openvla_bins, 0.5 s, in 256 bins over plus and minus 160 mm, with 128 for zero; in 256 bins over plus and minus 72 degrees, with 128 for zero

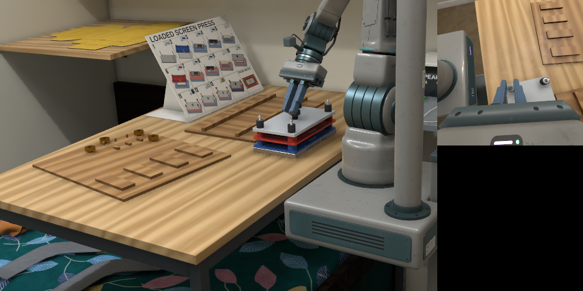R 182 -96 1732, -35 93 -13, -72 -18 67, 15. Base. Camera 1461, -7 -94 -33

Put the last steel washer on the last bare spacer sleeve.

128 141 131 128 128 128 29 128 128 128
